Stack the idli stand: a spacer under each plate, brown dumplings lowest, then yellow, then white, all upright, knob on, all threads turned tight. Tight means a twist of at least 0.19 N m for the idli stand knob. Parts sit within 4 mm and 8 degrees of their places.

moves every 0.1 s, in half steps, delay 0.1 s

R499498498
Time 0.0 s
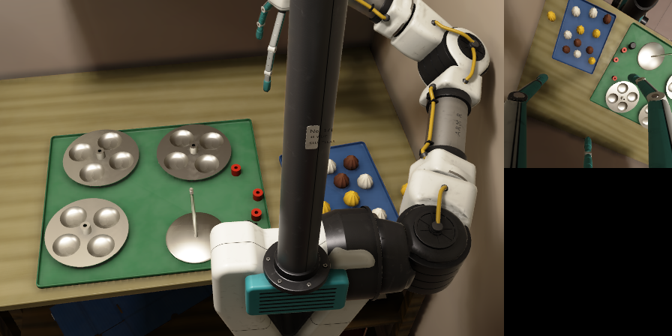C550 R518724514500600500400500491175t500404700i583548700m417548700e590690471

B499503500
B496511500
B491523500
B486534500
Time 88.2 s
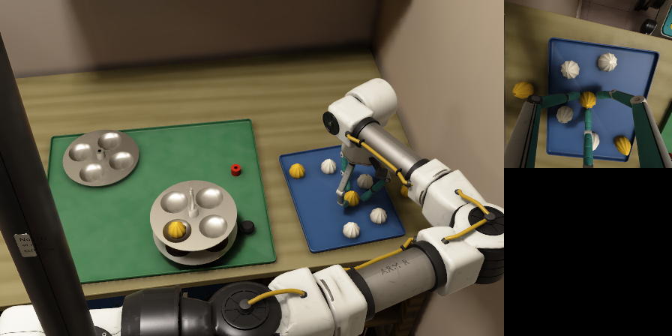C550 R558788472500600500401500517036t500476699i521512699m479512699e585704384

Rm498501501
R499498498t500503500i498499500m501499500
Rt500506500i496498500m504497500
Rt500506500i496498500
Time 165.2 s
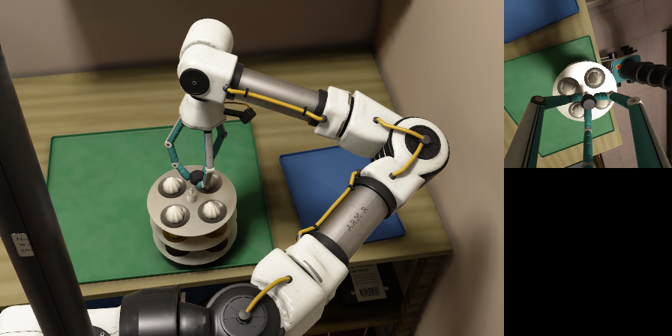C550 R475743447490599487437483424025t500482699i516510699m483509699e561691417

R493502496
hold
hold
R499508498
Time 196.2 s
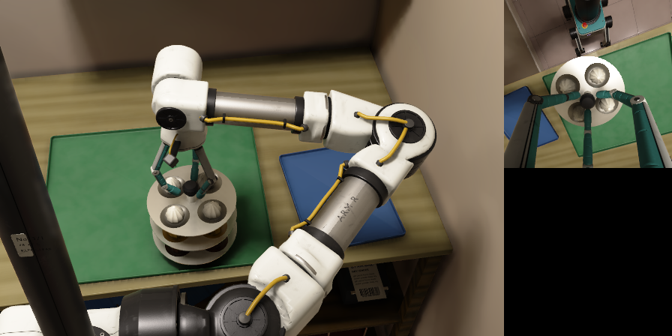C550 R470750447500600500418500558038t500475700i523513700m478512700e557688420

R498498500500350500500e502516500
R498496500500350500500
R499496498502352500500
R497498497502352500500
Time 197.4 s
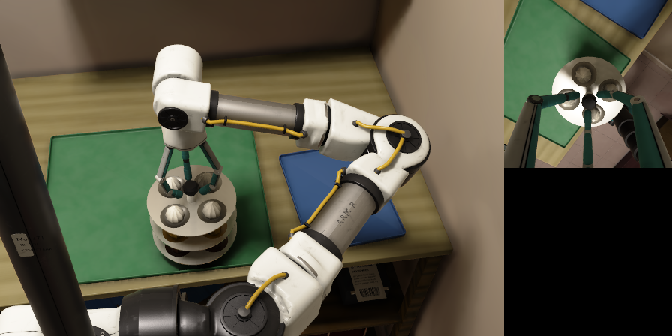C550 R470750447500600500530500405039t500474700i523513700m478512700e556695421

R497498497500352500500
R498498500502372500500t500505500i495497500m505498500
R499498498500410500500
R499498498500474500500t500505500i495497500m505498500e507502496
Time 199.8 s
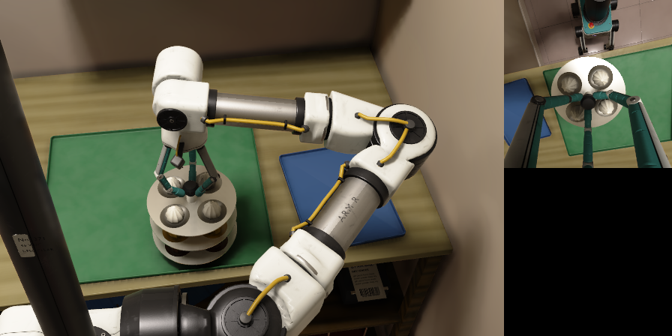C550 R471750446500600500423500563024t500482698i517507699m483509699e557687420

R496496501500650500500
R496496501500650500500
R496496501502650500500
R498496501502650500500i479493492m521490492e504484491
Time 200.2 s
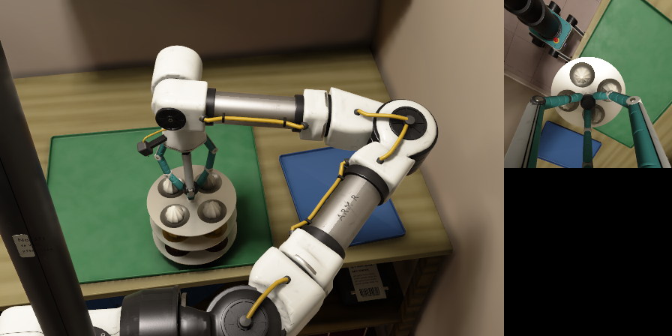C550 R470750446500600499495501600024t500482698i516508699m482509699e557684419

R498496500502650500500
R498496500500648500500
R498496500500648500500e504484493
R498496500500624500500
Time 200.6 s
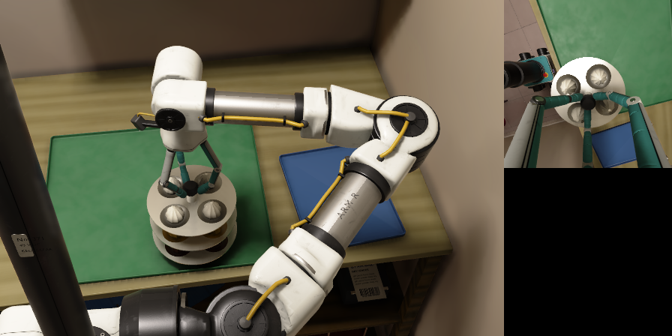C550 R470750446500600500563500578024t500482698i516508699m482509699e557682419

R498496500500580500500i480492492m522491492
hold
R499496498500514500500
hold
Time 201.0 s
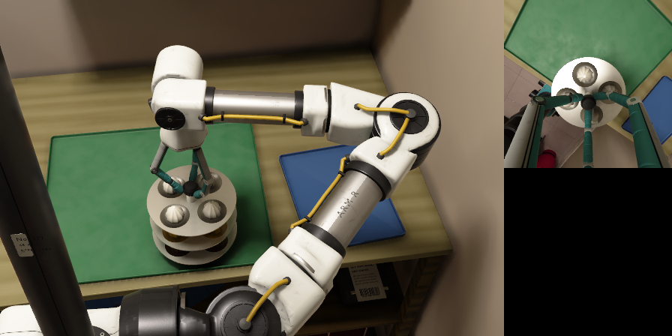C550 R470750447500600499596501526024t500483698i516508699m482510699e557680418

hold
hold
R499496498502506500500t500509497i484493494m516492494
R499496498502502500500t500503499i495498498m506497498
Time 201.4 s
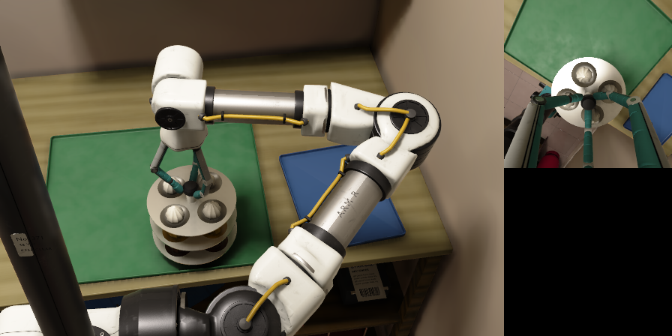C550 R470750447499600499597501523024t500483698i516508699m483511699e557680418

R499496498500466500500t500499500i500501500m499500500
R498496500500418498500t500499500i501501500m499501500e501510502
R498498500500382498500t500498500i501501500m499501500
R499498498500364500500t500498500i502501500m499502500
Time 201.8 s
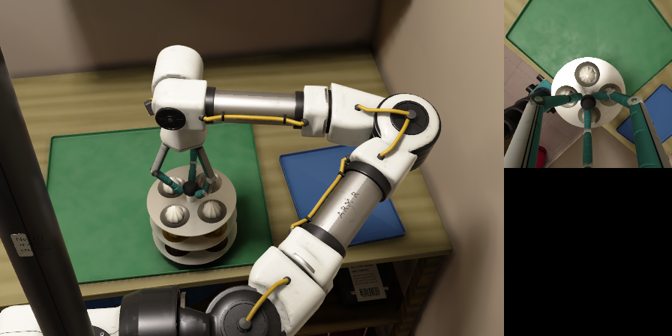C550 R470750447500600500590501545029t500481698i518510699m480511700e557681418

R499498496500360500500t500497500i503502500m498503500e506516500
R499498496500358500500m498502500
R499496498500356500500t500498500i502501500m499500500
R499498498500356500500t500498501i502501500
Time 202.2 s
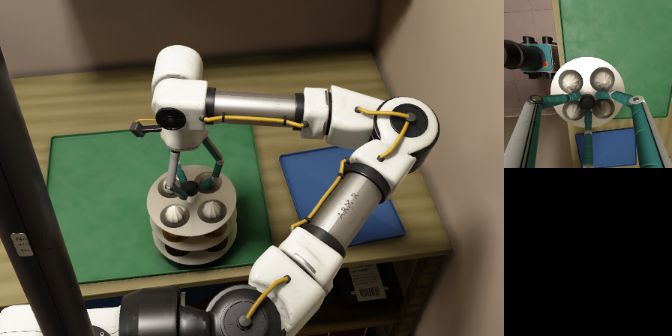C550 R470750447500600500533500595035t500478698i521511699m478513700e557683419

R499498498500356500500t500498501i501501500e504518501
R499498498500356500500t500498501
R499498498500356500500
R499496498500356500500
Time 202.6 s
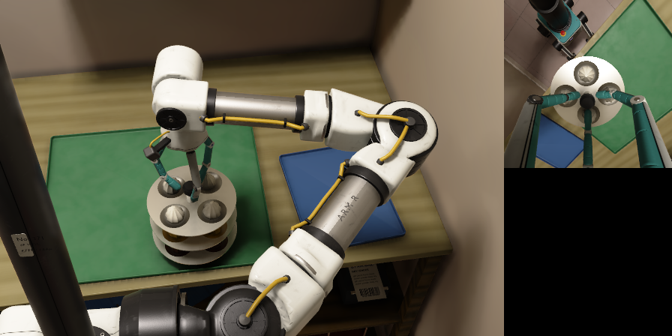C550 R470750447500600500464500593037t500475699i522512699m478513700e557686419

R499498498500358500500e502516500
R498498500500358500500
R498498500500358498500
R498498500502356499500
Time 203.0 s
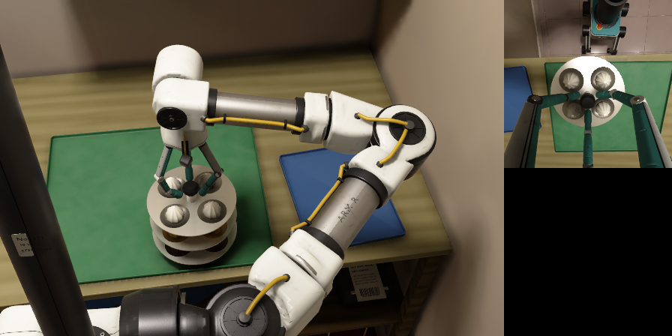C550 R470750447500600499405500530038t500475700i522512699m478513700e557688420

R498498500502356500500e502512499
R497498497500356500500
R499496498500356500500
R497496497500356500500
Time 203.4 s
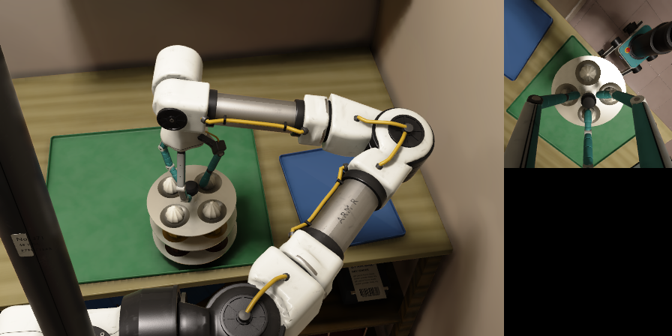C550 R470750447500600500408500461038t500475700i522512699m478513700e557690420

R499498498500356500500
R499498498500358500500e500514500
R497498497500358500500
R497498497502364500500t500503500i498499500m503499500
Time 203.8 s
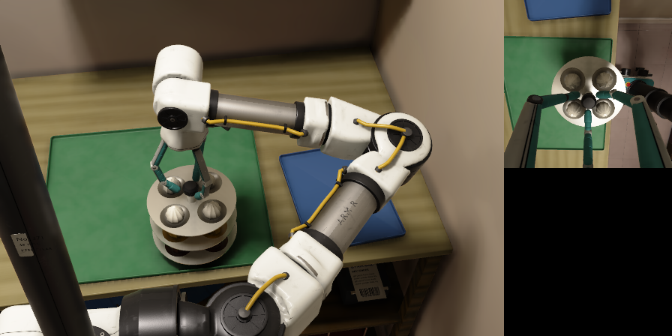C550 R470750447500600500473500404038t500475700i522512699m478513700e556693421

R497498497502394500500t500505500i496498500m505497500
R498498500502432500500t500505500
Rt500505500i496498500m504497500
R498498500500494500500t500502499m503498499
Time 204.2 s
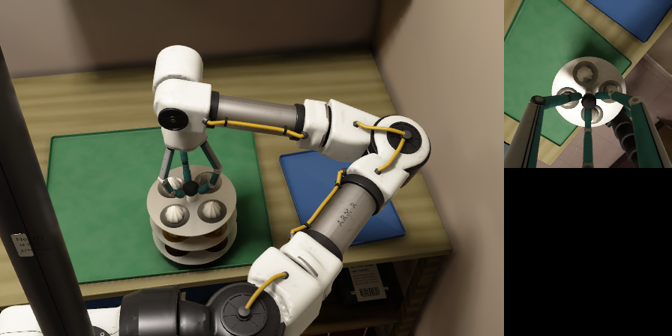C550 R470750447499600500526500404030t500480700i519512699m482510700e556695421

R499498498500540500500t500506498i491494497m510495497
R499498498500582500500t500512495i484489493m517491493e508488494
R499498498500602498500t500515495i480488492m521488492
R499496498500600498500m519488492
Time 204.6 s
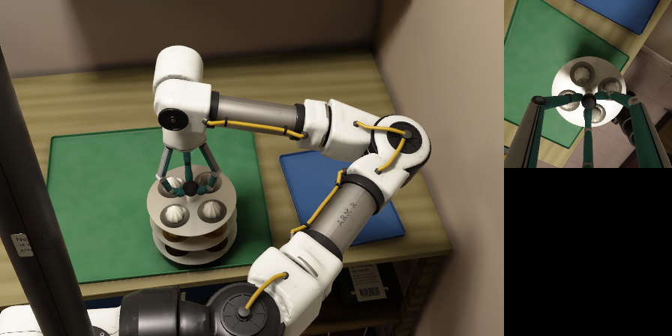C550 R470750447499600500506500400025t500483698i518510699m484510699e556695421

R499496498500590500500
R499496498500586500500i480489492
R499496498500584500500
R497496497500580500500
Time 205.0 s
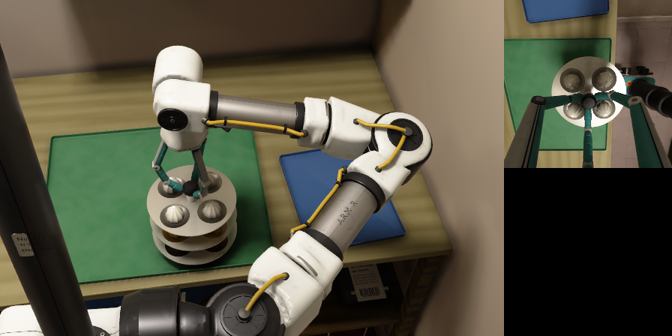C550 R470750447500600500456500410025t500483698i518510699m484509699e556693421

R497496497500558500500
hold
hold
hold
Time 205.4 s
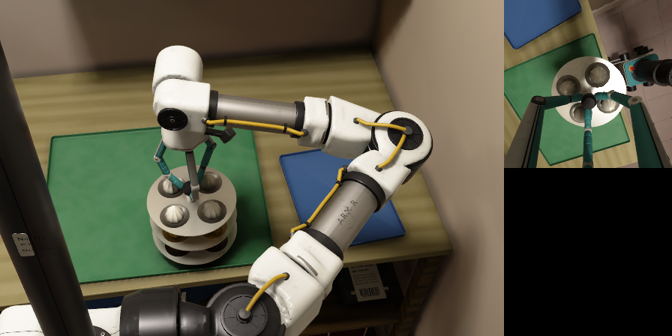C550 R470750447500600500431500427025t500483698i518510699m484509699e556692421

Ri479490493
hold
R497496497500518500500
R497496497500550500500e505492495
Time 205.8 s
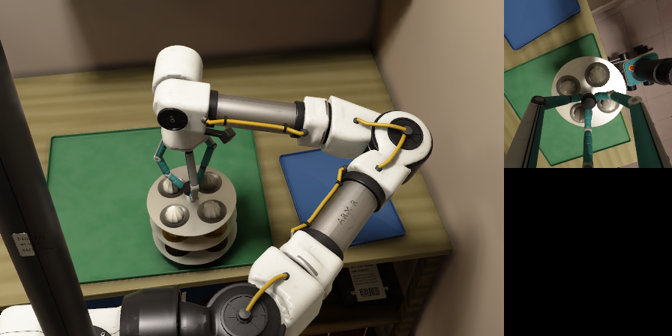C550 R470750447500600500430500428025t500483698i518510699m484509699e556692421

R497496497500580500500
R497496497500596500500
R497496497500604500500
R497496497500606500500i479491492m517489493e506488493
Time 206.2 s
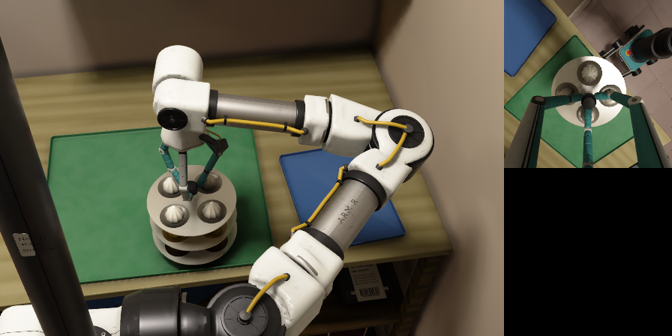C550 R470750447500600500407500462025t500482699i518510699m484509699e556691421

R497496497500608500500
R497496497500608500500
R495496497500608500500
R495496497500608500500
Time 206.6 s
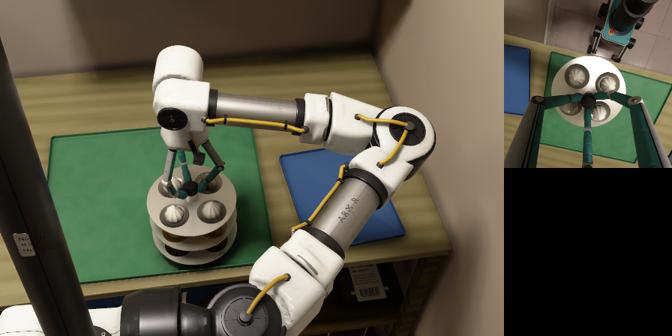C550 R471750447500600500402500520025t500482699i517510699m484508699e557689420

R494496499500590500500e503488495
R494496499502558500500i478494492m517488493
R496496499
hold
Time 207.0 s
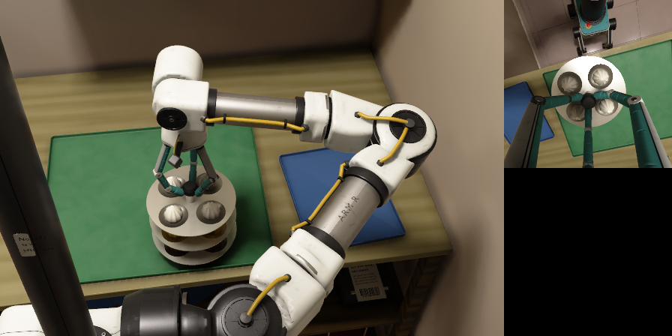C550 R470750446500600500421500561025t500482699i518508699m485509699e557687420

R496496499500504500500i477495492m516486493
hold
hold
R496498499500524500500i476496492m516486493
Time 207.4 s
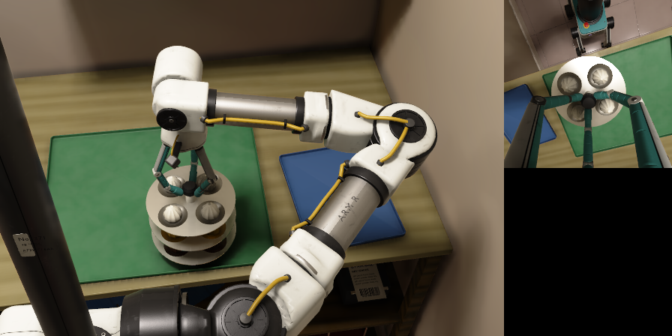C550 R470750446500600500422500563025t500482699i518509699m484509699e557687420

R496498499500548500500
R496500499500566500500
R498500500500574500500
R498502500500576500500i476497492m515485493
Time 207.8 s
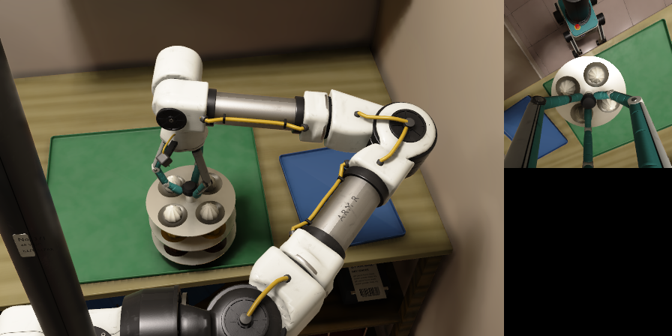C550 R470750446500600499439501579024t500482699i518509699m484509699e557687420

R496502499500574500500
R496502499500554500500
hold
Ri475499492m514483493
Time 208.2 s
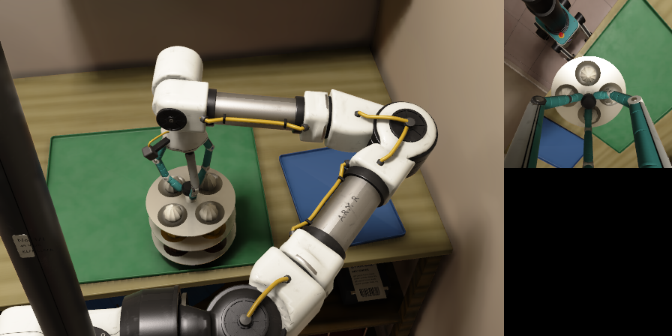C550 R470750446500600499471501596024t500482698i518508699m485510699e557686420

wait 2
Rt501511497i481499495m511488496
Rt500504499i493500499m504495499
Rt500499500i500501500m499500500
Rt500499500i501501500m499500500
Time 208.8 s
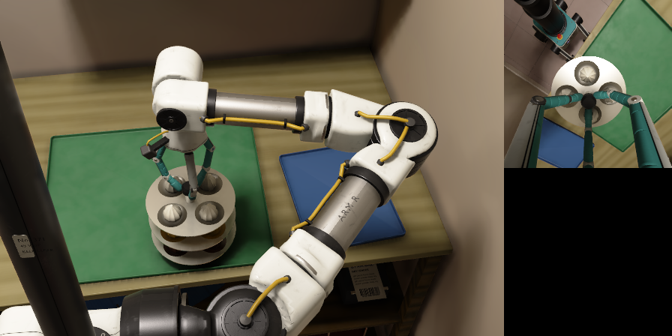C550 R470750446500600499473501596025t500482699i518508699m485510699e557686420

R498502500t500499500i501502500m498500500
Rt500498500i501502500m498501500
Rt500495500i504503500m495503500
Rt500493500i503503500m495503500
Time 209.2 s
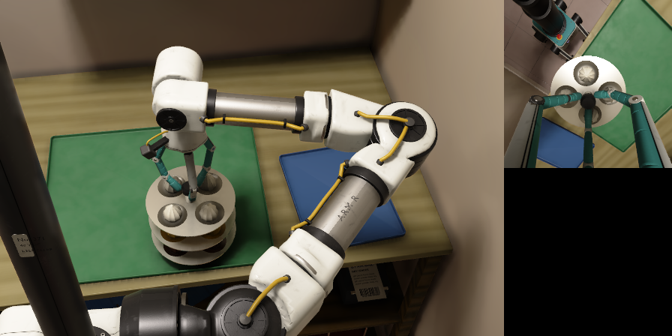C550 R470751446500600499474501597029t500479699i520509699m483511699e557686420

Rt500495500i502503500m496502500
hold
R499494498m499500500
R499478498i500501500
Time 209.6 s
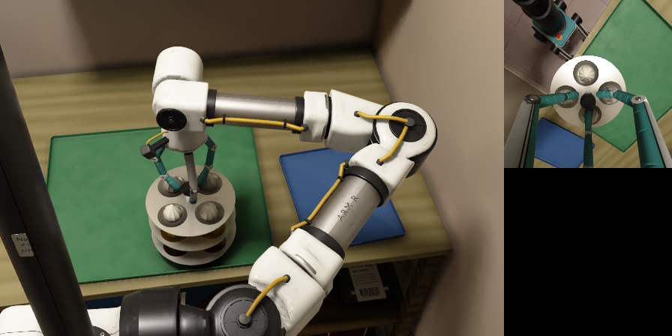C550 R470751447500600499474501597041t500472699i523513699m477514699e557686420

R499458498t500500501e504476493
R496432493
R493412486
R489402479
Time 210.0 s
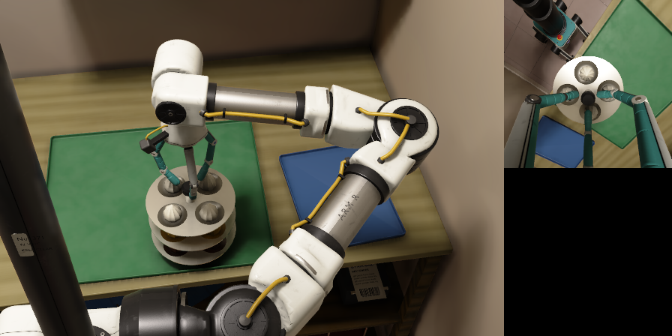C550 R470746447500600499474501597042t500472700i523513699m477514699e557683419

R488406472
R488422472500500498500
R489442477
R492466483
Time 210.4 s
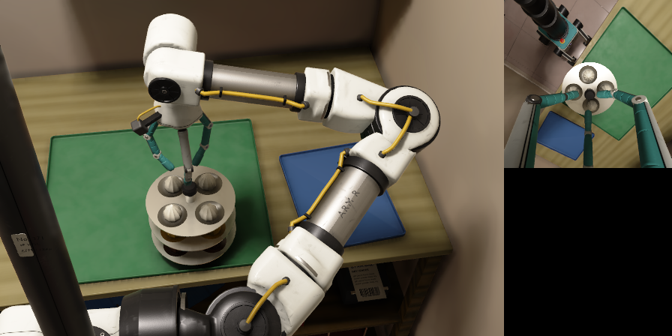C550 R469731443500600500474500597042t500472700i523513699m477514699e555676418

hold
hold
R499496498
hold
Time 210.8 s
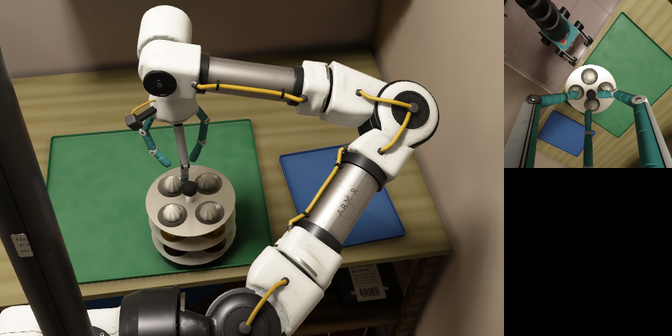C550 R468727441500600500474500597042t500472700i523513699m477514699e554673418

hold
hold
hold
hold
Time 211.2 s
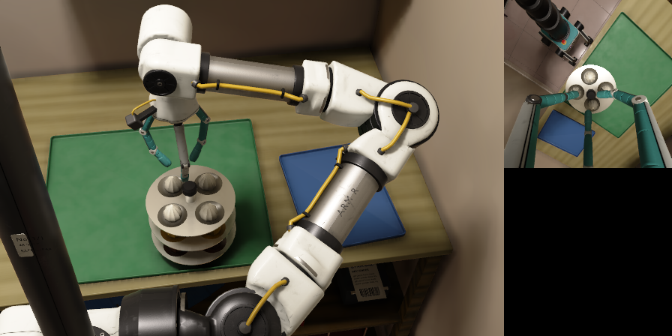C550 R468727441500600500474501597042t500472700i523513699m477514699e554673418

hold
hold
hold
hold
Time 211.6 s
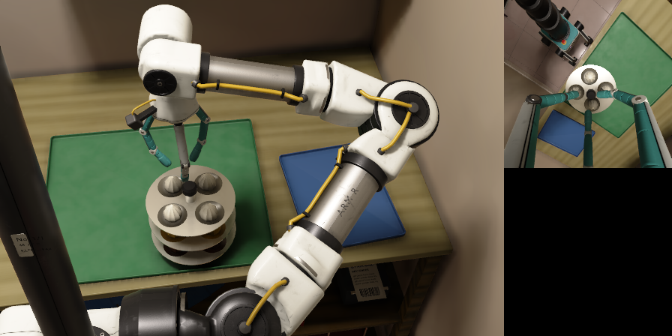C550 R468727441500600500474501597042t500472700i523513699m477514699e554673418

done
